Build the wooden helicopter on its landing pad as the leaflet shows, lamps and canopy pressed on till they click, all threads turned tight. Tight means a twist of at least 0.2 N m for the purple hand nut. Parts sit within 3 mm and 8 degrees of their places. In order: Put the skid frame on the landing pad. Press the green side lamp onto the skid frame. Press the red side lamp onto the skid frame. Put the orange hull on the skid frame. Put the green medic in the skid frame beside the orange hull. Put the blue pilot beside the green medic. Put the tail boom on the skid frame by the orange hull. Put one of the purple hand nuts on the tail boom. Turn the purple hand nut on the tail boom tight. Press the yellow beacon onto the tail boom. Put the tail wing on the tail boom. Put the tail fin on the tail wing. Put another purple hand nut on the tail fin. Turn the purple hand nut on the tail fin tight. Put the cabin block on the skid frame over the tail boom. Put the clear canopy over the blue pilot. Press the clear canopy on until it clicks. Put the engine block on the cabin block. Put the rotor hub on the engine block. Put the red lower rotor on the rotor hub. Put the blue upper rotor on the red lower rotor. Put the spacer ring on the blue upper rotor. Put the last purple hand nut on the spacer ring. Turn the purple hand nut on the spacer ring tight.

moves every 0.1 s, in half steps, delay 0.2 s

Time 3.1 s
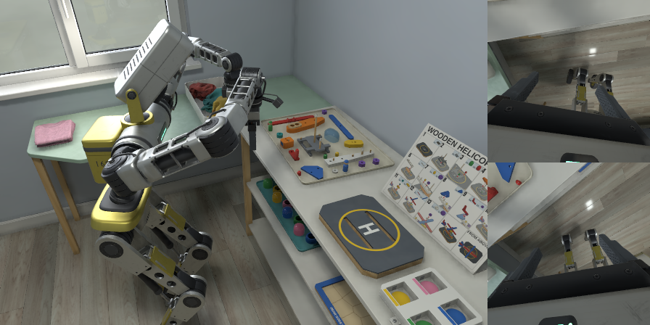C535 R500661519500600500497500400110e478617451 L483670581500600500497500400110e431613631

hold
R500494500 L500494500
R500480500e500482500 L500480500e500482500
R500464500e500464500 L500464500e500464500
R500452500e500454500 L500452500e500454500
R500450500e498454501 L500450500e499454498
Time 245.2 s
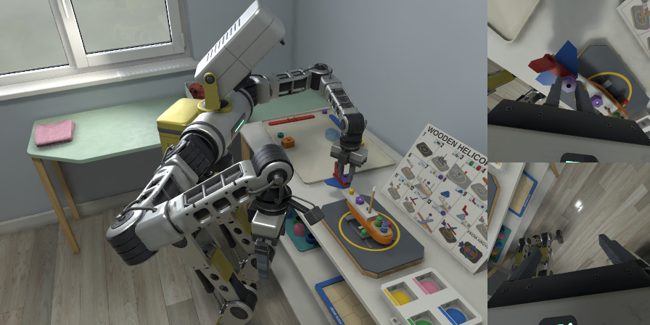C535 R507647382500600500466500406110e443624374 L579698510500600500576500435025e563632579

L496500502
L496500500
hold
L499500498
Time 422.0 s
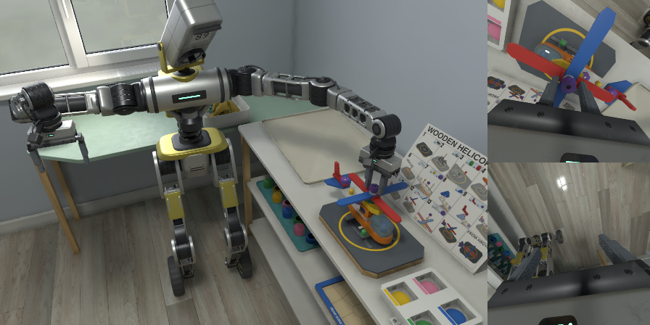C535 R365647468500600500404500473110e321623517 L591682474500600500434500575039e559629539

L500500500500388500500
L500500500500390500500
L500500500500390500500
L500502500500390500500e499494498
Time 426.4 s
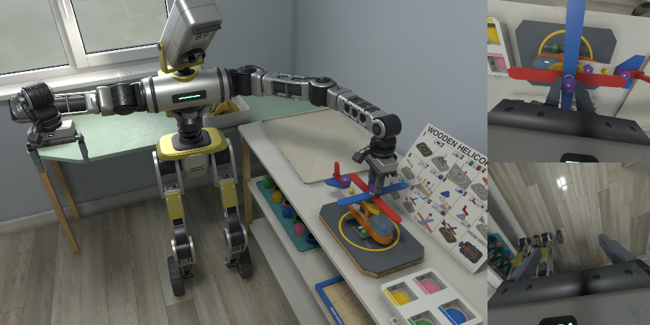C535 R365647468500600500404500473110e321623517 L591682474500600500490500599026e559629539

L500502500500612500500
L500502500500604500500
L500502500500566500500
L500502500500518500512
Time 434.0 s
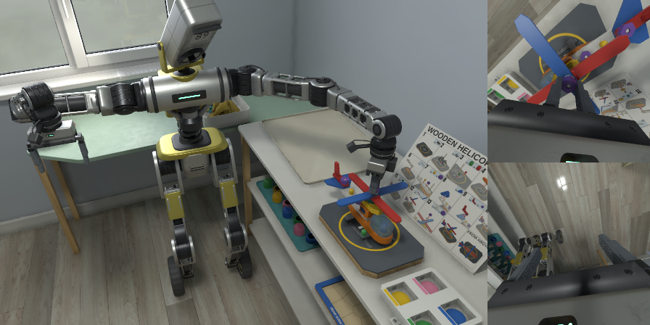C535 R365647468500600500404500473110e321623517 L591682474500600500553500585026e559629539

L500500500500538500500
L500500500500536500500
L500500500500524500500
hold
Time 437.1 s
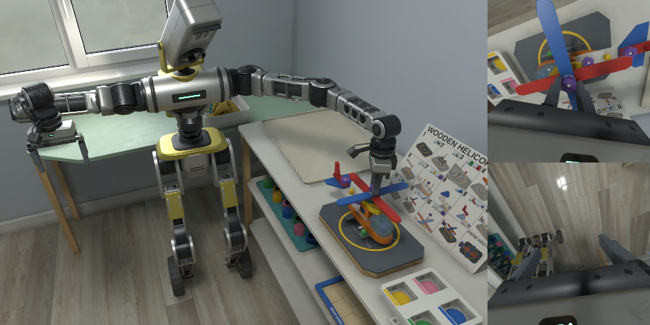C535 R365647468500600500404500473110e321623517 L591682474500600500514500599028e559630539

hold
L500500500500500500511
hold
hold
hold
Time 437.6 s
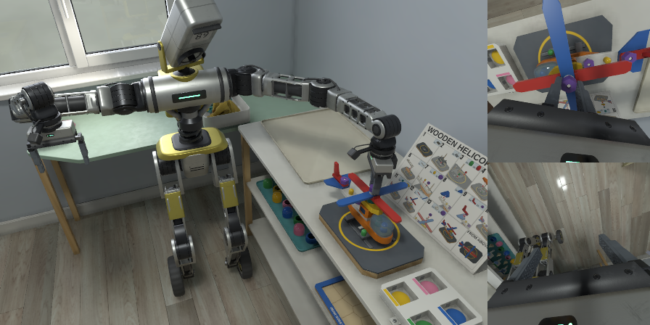C535 R365647468500600500404500473110e321623517 L591682474500600500509500600038e559630539

L500496500
L500484500
L497466504
L487448515
L476438528
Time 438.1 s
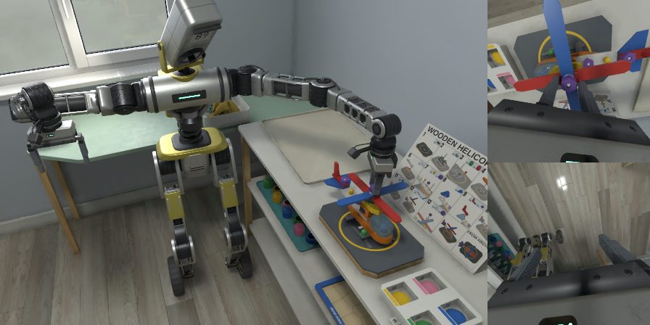C535 R365647468500600500404500473110e321623517 L591681474500600500509500600038e559629539

L461444544
L451458553e530486570
L452470553e524490566
L461478544
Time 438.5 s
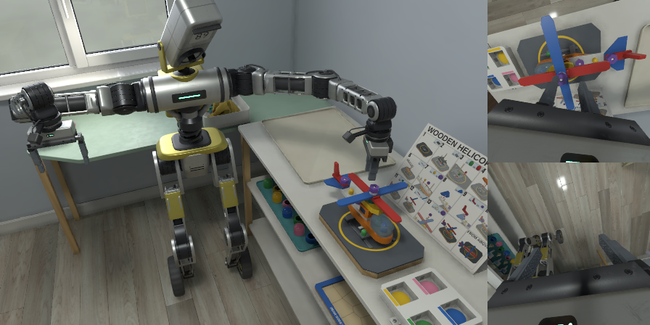C535 R365647468500600500404500473110e321623517 L586670480501600500509500600038e563626547

L472486529
L482490518
L491496509
hold
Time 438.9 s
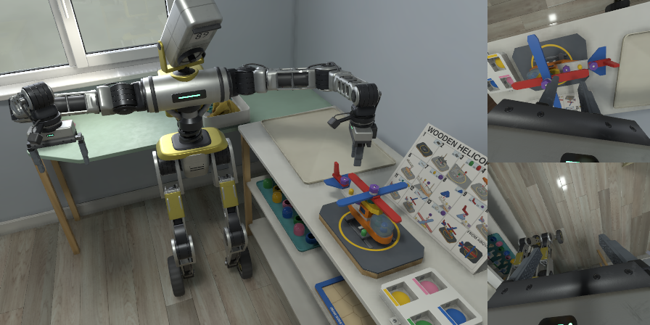C535 R365647468500600500404500473110e321623517 L578664489501600500509500600038e567624559

hold
L500500500
hold
hold
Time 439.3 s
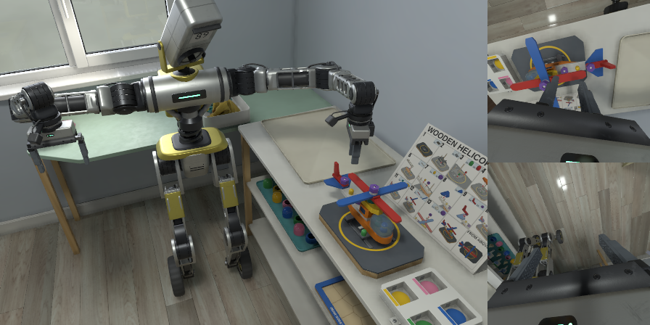C535 R365647468500600500404500473110e321623517 L577664490500600500509500600038e568624560

hold
hold
hold
hold
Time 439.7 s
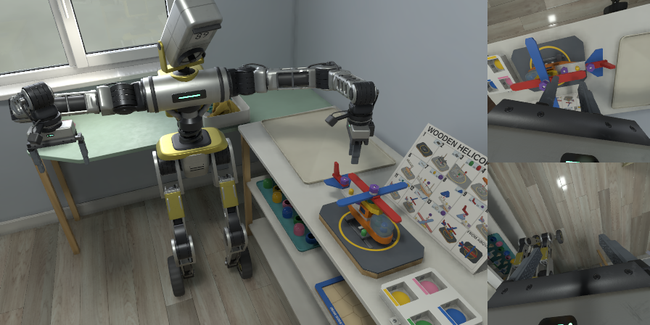C535 R365647468500600500404500473110e321623517 L577664490500600500509500600038e567624560

hold
hold
hold
hold
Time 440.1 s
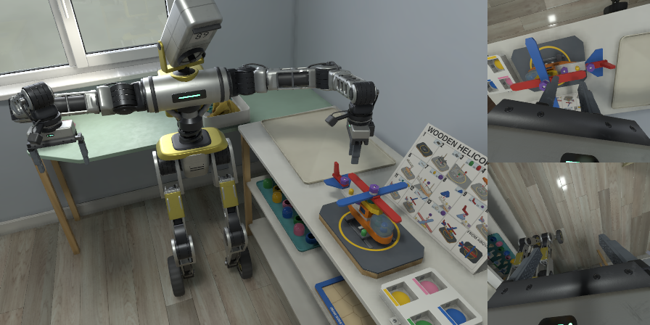C535 R365647468500600500404500473110e321623517 L577664490500600500509500600038e568624560

done
